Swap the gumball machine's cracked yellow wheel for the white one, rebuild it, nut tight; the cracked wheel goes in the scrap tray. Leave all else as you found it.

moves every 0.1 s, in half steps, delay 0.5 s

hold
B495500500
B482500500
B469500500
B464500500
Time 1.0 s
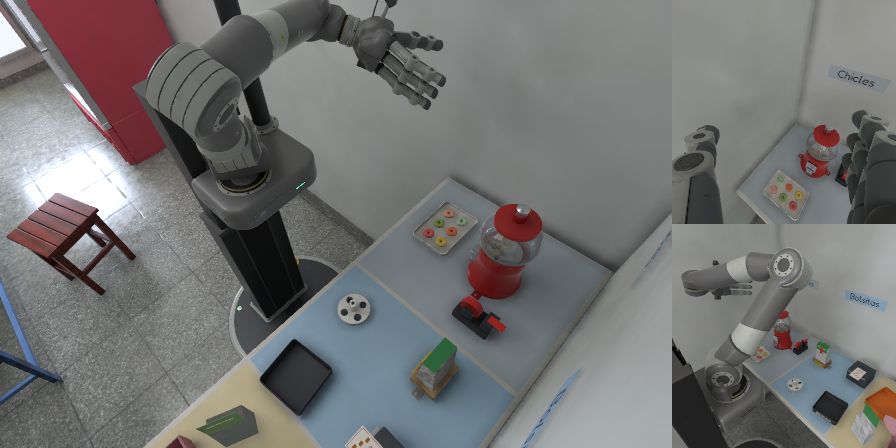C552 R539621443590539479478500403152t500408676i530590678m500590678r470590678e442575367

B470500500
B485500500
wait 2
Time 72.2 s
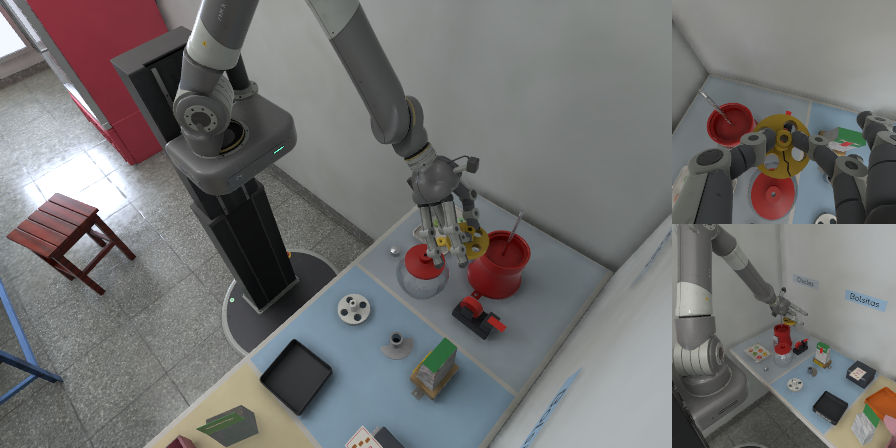C552 R546675368550574454438493422015t500479675i530595676m500517678r470594676e464545436

R395546450498528501500
R393546449498528501500
R392546450500526500500e525526452
R391546449500526500500
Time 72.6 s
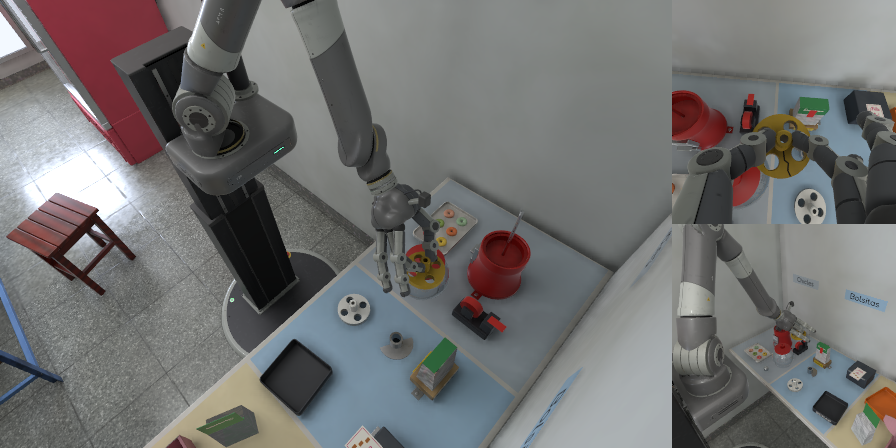C552 R521685357539574445423493436015t500479675i530595676m500517678r470594676e465546430

R393546449500528500500
R393546449501526502500
R395546448500524503500
R393550449498524501500
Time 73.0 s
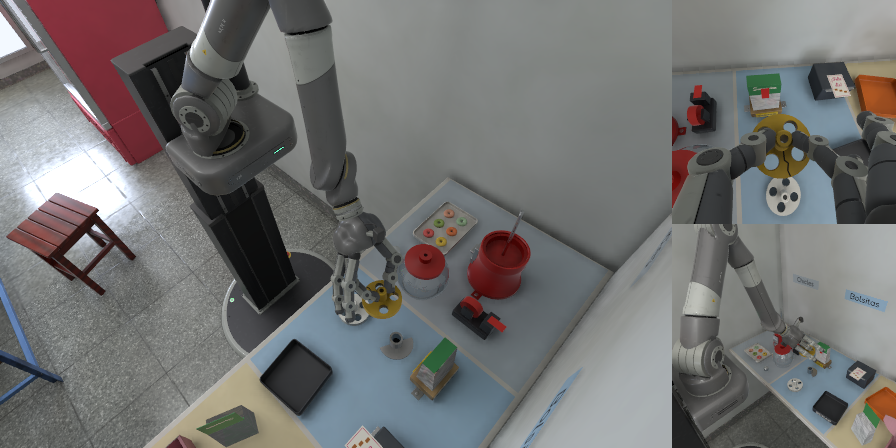C552 R497695346527574438412493453015t500479675i530595676m500517678r470594676e470551420

R399556452500524500500e512560419
R408562457500524500500e516568426
R421568462500528500500e519576436
R444564474500528500500
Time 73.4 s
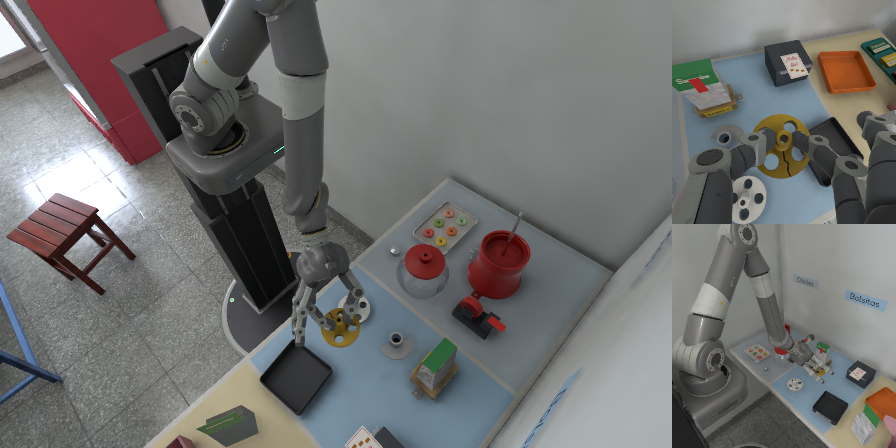C552 R473706334514574434404493472015t500479675i530595676m500517678r470594676e473559404

R473550486498522501500
R492530496498514501500
R498512501
hold
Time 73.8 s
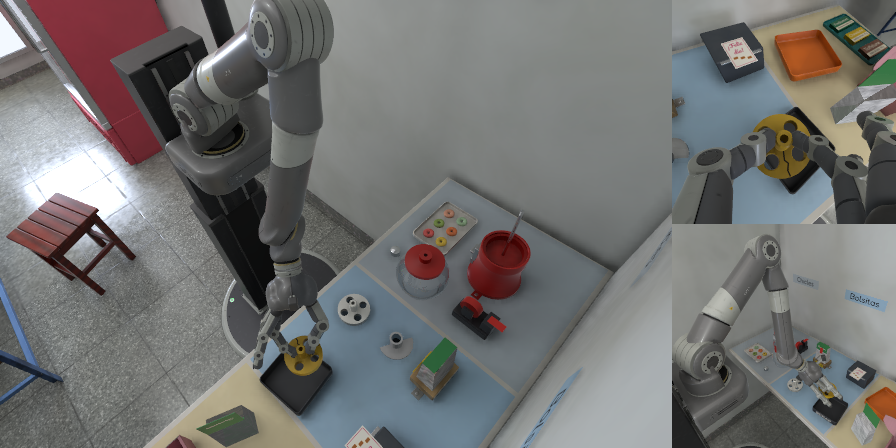C552 R452720325501574433401493491015t500479675i530595676m500517678r470594676e476574387

hold
hold
hold
R497522497
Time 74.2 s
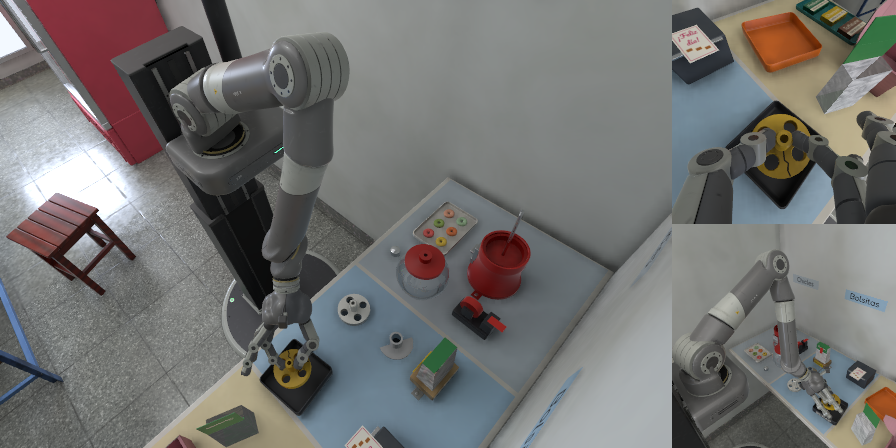C552 R448727323494574433400493502015t500479675i530595676m500517678r470594676e480582384

R492544494
R493552495
R497548500
R500536503
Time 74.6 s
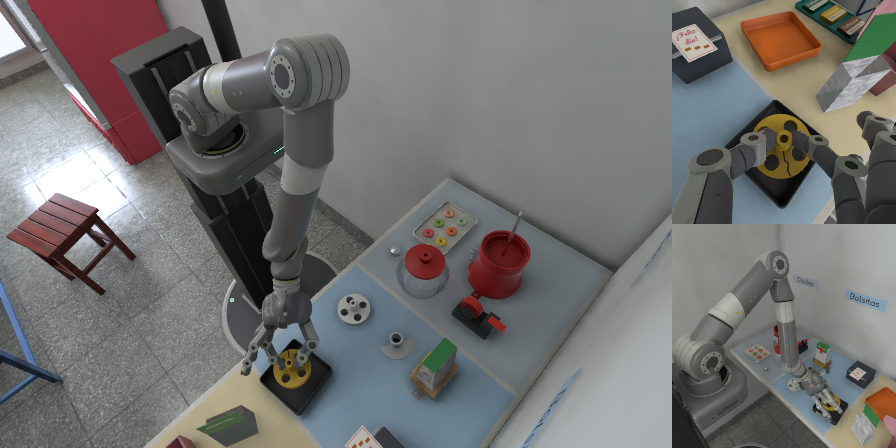C552 R448727323494574433400493502015t500479675i530595676m500517678r470594676e480582384

R501524502e510526497
R500512500
hold
hold
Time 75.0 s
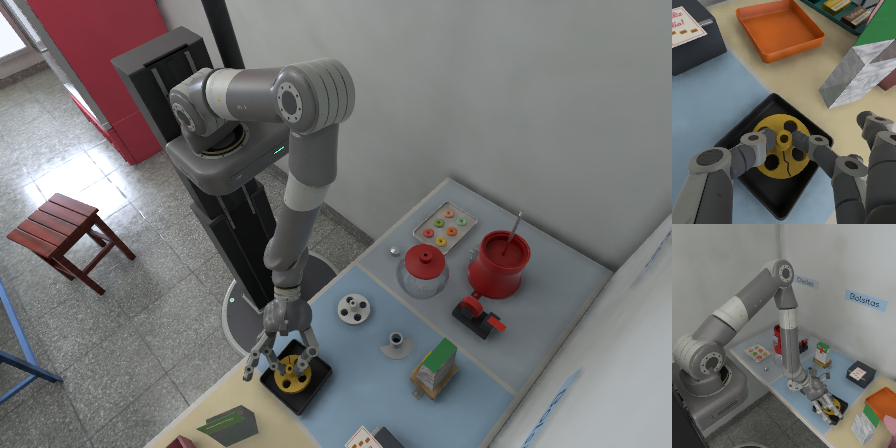C552 R447738322493574433400493502015t500479675i530595676m500517678r470594676e482593379

Rt500507498m500489496
Rt500501500m500499500
Rt500498500m500501500
Rt500497500m500502500
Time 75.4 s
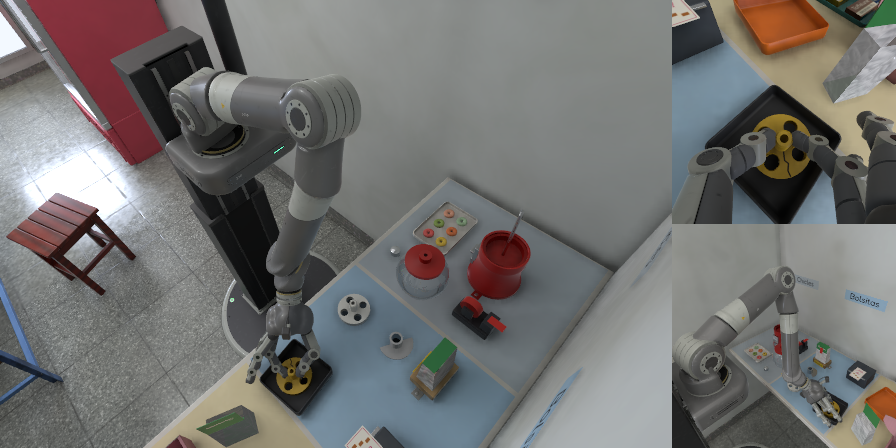C552 R447741322494574433400493502015t500479675i530595676m500517678r470594676e483597379

Rt500496500m500503500
Rt500492500i500508496m500509500r500509496
Rt500490500i500517491m500511500r500519490
Ri500520488r500520489
Ri500519487r500517488
Ri500513490r500512490
Ri500509492r500509492
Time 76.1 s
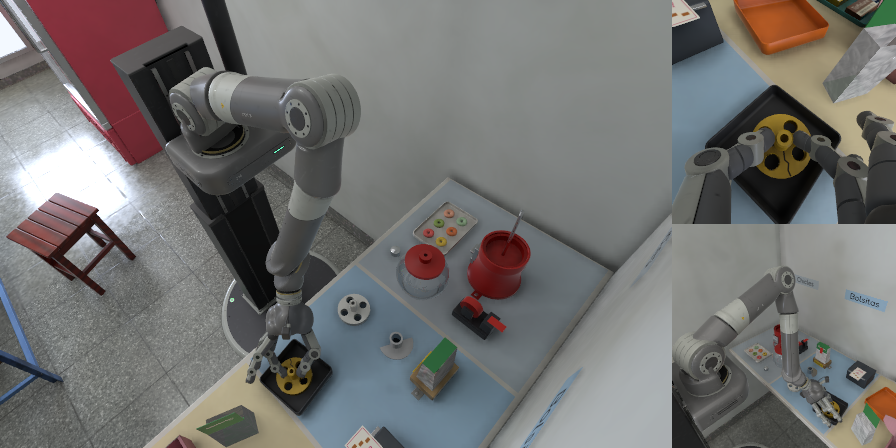C552 R447741322494574433400493502025t500475676i530596676m500523678r470596676e483597379

Ri500505495r500507495
R500488500i500503497
R500468500
R504454505500504500500
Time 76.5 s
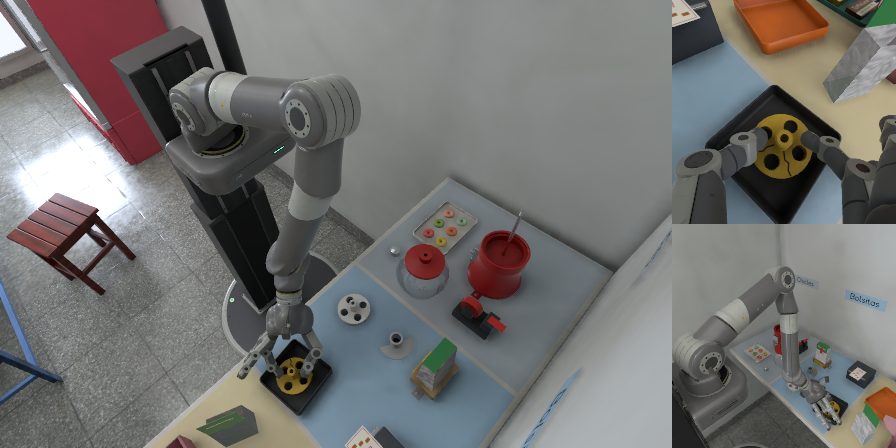C552 R447741322494574433400493502041t500467676i530619662m500531678r470618662e483597379

R512452514500514500500i500501500
R531458534
R556464563501500502500e530460585
R570472582500490500500e538468597
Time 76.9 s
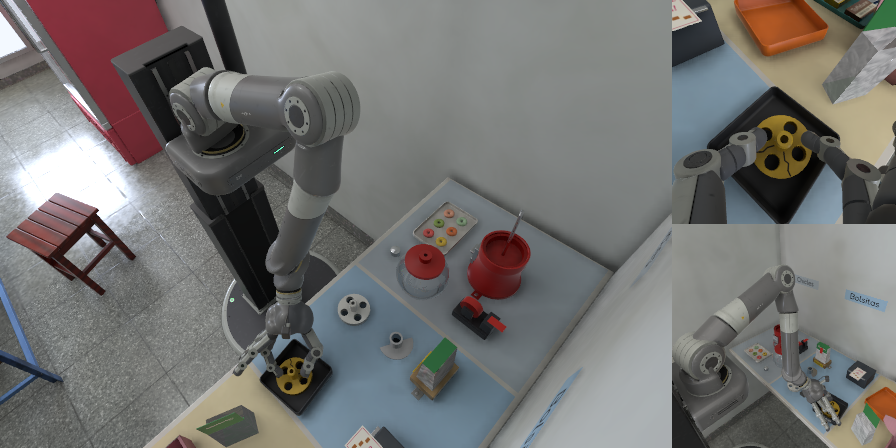C552 R447738322494574433400493502041t500467676i530624657m500531678r470625657e482593380

R576480590500488500500
R578486591500488500500
R578488591500486500500
R578490591498486501500
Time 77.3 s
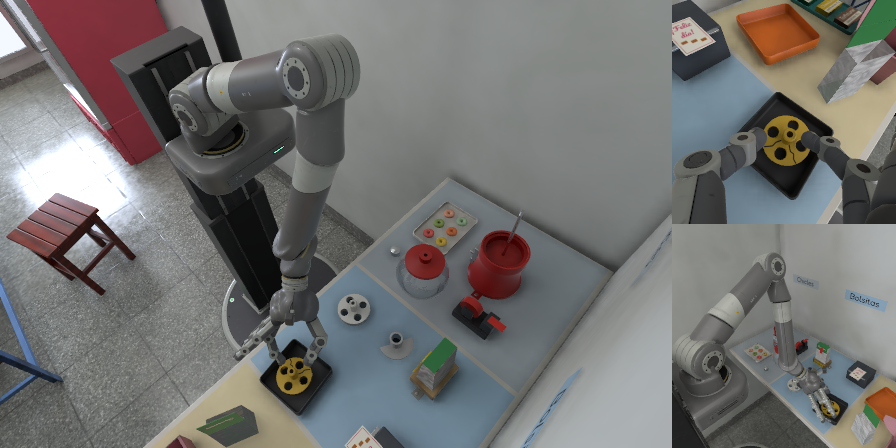C552 R454728330490574434400493507041t500467676i530625657m500531678r470625657e486583393

R576496590498486501500
R564506575500484500500
R541518549500478500500
R522522523500476500500
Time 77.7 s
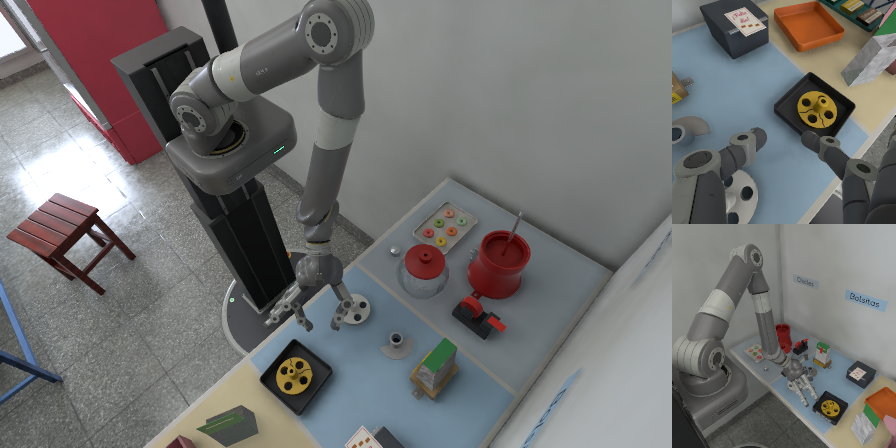C552 R472724350497574433400493497041t500467676i530625657m500531678r470624657e492578414

R509516508502478499500
R501510504502484499500
R498504501
hold
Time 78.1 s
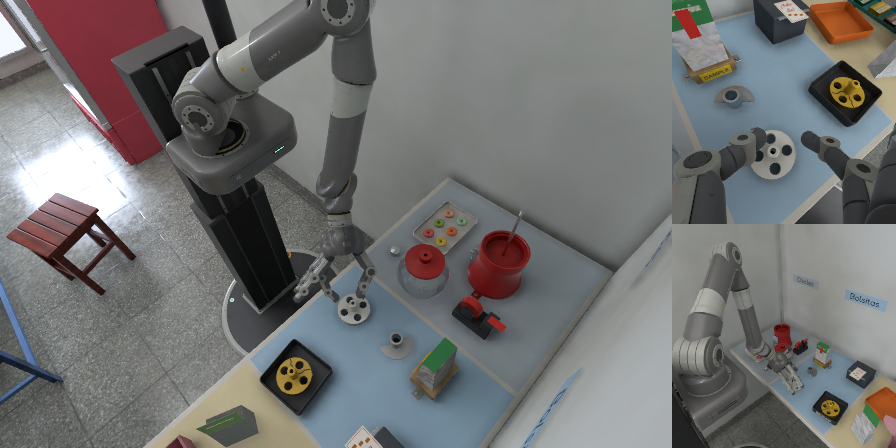C552 R486725366506574433402492484042t500467676i530625657m500531678r470624657e495578430

hold
R496522495500508500500
R494544492500516500500
R496552495500512500500
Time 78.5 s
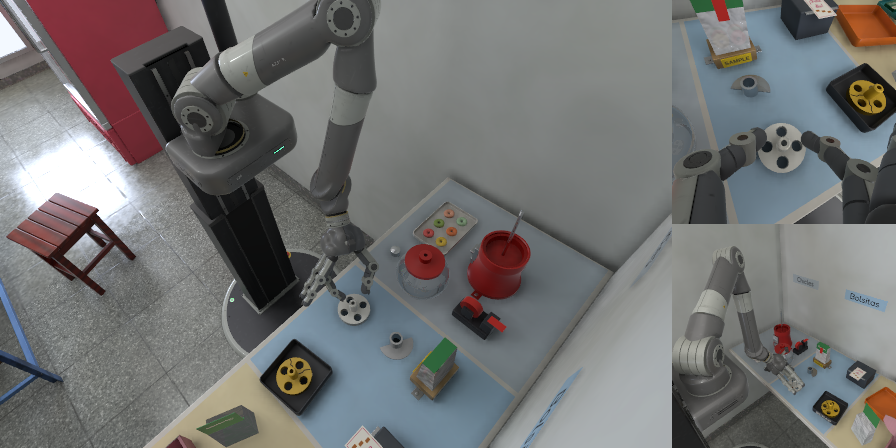C552 R487728368514574434404493472042t500467676i530625657m500531678r470624657e497581428

R499548498500506500500
R496536498
R499526498
R500514500
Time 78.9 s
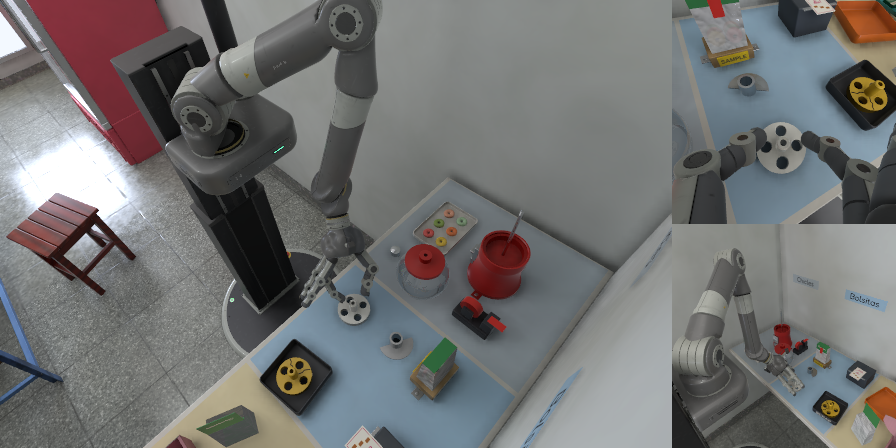C552 R486733367510574433403493478042t500467676i530625657m500531678r470624657e499586427

hold
hold
hold
Rt500508500m500491500
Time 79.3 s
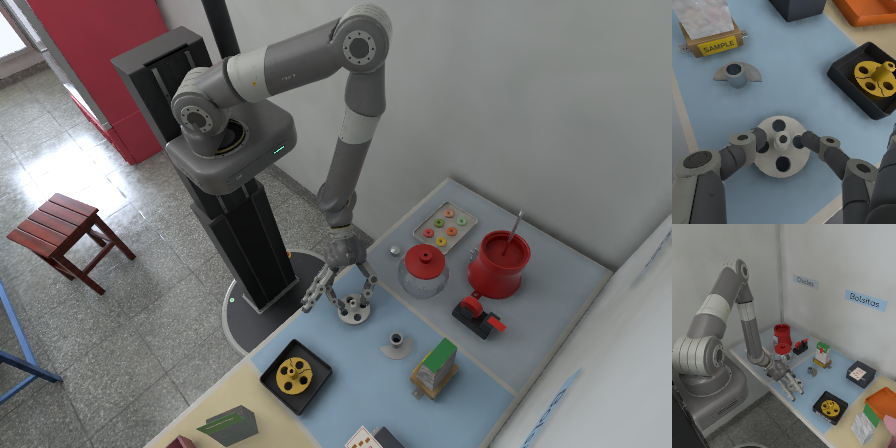C552 R486741366508574433402493481042t500467676i530625657m500531678r470624657e503595426

Rt500512500m500488500
Rt500512500m500488500
Rt500501500m500497499
Rt500505498i500498502m500491497r500498502
Rt500510496i500494505m500483493r500494505
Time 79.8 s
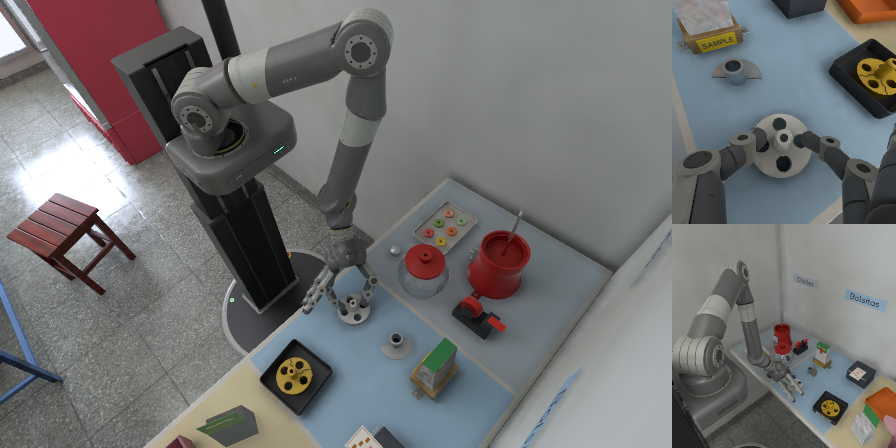C552 R486742366508574433402493481039t500468676i530625657m500530678r470624657e503595426

Rt500515495i500491508m500478492r500493506
Ri500492507m500481492r500492506
R500490500i500492506r500492506
R500470500500496500500i500492506m500481492r500492506
